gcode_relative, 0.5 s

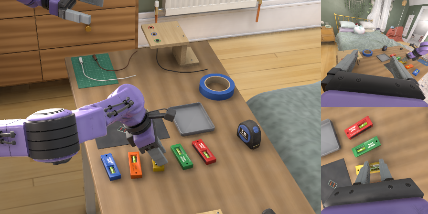R 593 -163 32, 44 -7 -89, -15 -99 0, 29. L 497 282 241, 85 -52 -10, -53 -85 -5, 94. Camera 282 -1146 1038, 23 74 -63, 96 -27 4

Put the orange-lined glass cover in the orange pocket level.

T1 G91 G1 X-1.5 Y15.2 Z8.7 A0.4 B-0.3 C-3.0 S44.5
